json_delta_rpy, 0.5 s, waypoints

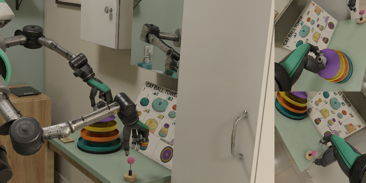R 548 -346 120, -1 0 -100, 74 67 -1, 53, tips 15 13 124, 24 81 125, 6 81 125, -10 40 66, -21 39 60. L 539 7 172, 0 1 -100, -89 45 0, 27, tips 16 -25 124, 24 -67 125, 7 -68 125, -10 -43 56, -22 -41 51. Base. Camera -13 -1717 696, 37 90 -24, 93 -37 5

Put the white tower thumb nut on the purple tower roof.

{"right": {"position": {"x": -0.7, "y": 0.0, "z": 0.6}, "thumb": {"thumb_x": 0.1, "thumb_y": 0.1, "thumb_z": 0.0}, "index": {"index_x": 0.0, "index_y": 0.2, "index_z": 0.0}, "middle": {"middle_x": 0.0, "middle_y": -0.2, "middle_z": -0.1}, "ring": {"ring_x": -0.1, "ring_y": -0.1, "ring_z": -0.4}, "little": {"little_x": 0.4, "little_y": -0.6, "little_z": 0.2}}, "left": {"position": {"x": -1.2, "y": 1.2, "z": -1.3}, "rotation": {"roll": -0.6, "pitch": 0.4, "yaw": -47.3}, "grip": 0.12, "thumb": {"thumb_x": -1.4, "thumb_y": -8.1, "thumb_z": -2.0}, "index": {"index_x": -0.6, "index_y": 4.2, "index_z": -0.9}, "middle": {"middle_x": -0.2, "middle_y": 7.2, "middle_z": -2.3}, "ring": {"ring_x": -0.1, "ring_y": -0.3, "ring_z": -0.2}, "little": {"little_x": 0.5, "little_y": 0.4, "little_z": 0.8}}, "base": {"forward": -0.2, "left": -0.2, "turn_left": 0.0}}
